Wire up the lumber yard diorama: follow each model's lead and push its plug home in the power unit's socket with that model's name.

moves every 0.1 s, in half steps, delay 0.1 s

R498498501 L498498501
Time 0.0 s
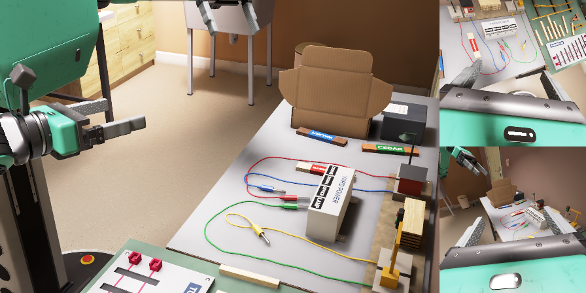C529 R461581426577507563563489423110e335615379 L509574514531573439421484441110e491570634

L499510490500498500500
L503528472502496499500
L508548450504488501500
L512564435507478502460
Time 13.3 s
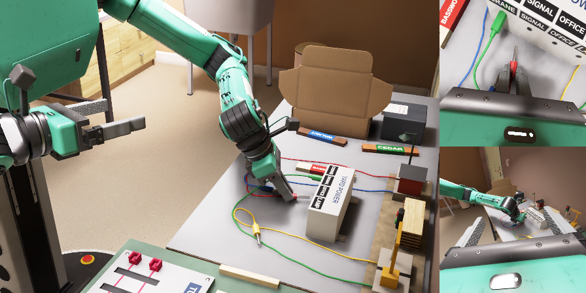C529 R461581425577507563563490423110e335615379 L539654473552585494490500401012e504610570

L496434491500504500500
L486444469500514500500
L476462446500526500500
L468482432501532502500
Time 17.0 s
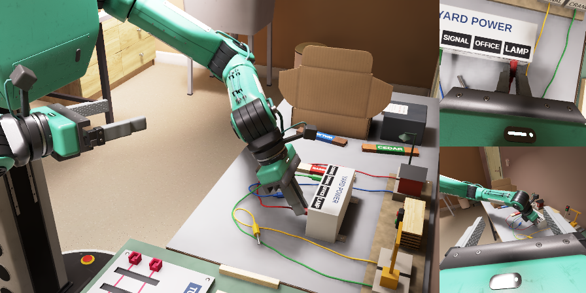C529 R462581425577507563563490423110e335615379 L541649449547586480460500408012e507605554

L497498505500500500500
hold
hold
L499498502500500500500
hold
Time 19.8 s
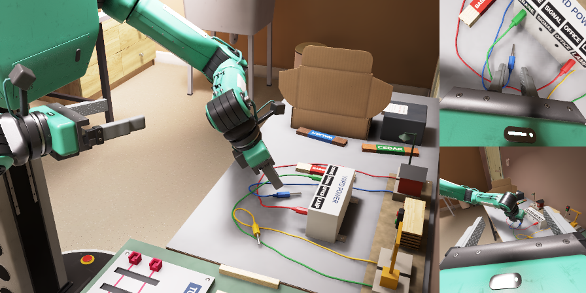C529 R461581425577507563563490423110e335615379 L531650475550586510519500402028e503612563

hold
hold
L501500502
L512516507501502502500
L523532510
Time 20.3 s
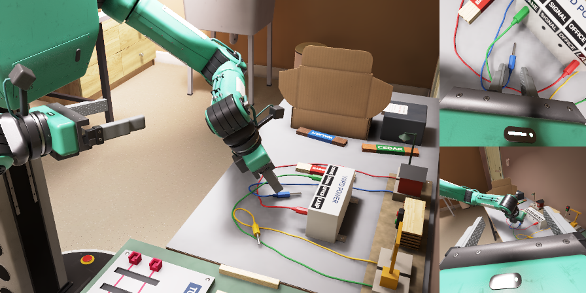C529 R461581425577507563563489423110e335615379 L532651475550586510520500402028e502613563

L519536510500502500500
L508530506
L501516502
hold
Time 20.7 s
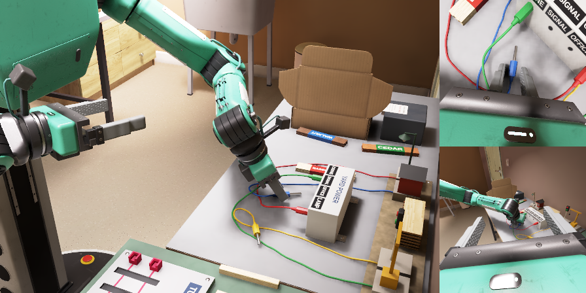C529 R461581425577507563563490423110e335615379 L535658476550586510519500402028e501614564

L498498501
L499498502500500500472
hold
hold
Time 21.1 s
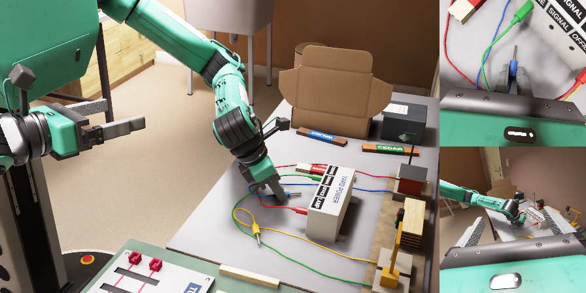C529 R461581425577507563563490423110e335615379 L535658476550586510519501402012e501614564

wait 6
L497498503
hold
hold
hold
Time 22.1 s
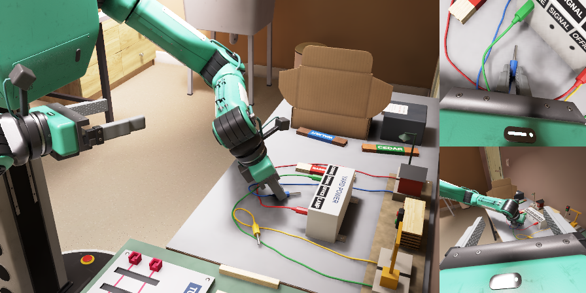C529 R461581425577507563563490423110e335615379 L534658476550586510519501402012e501614564

L501478502
L500458500498502501500
L498448494498510499500
L497456488499520498500
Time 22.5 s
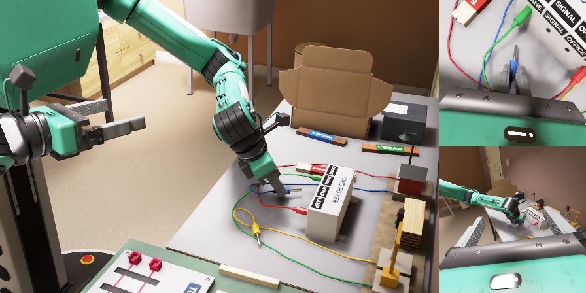C529 R461581425577507563563490423110e335615379 L534653476550586509518500402012e503612565

L498470484501528496500
L500484484501534496500
L500490484498538494500
L500494484498538494500
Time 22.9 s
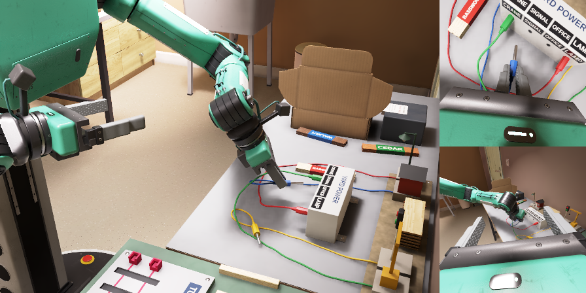C529 R461581425577507563563490423110e335615379 L534647472554584498496500400012e505608567

L497498482498536494500
L497500482499536496500
L499500480499534496500
L503502479499530496500
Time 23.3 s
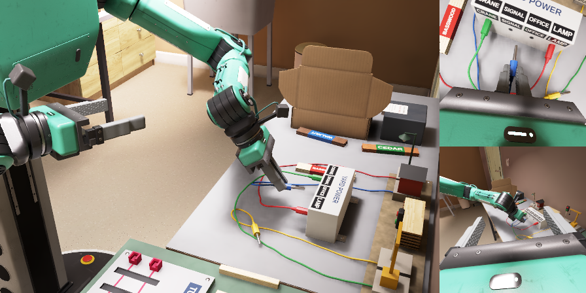C529 R461581425577507563563490423110e335615379 L534647468554582483471500404012e507606571

L508508482499520498500
L512512484
L508508492
L501502498
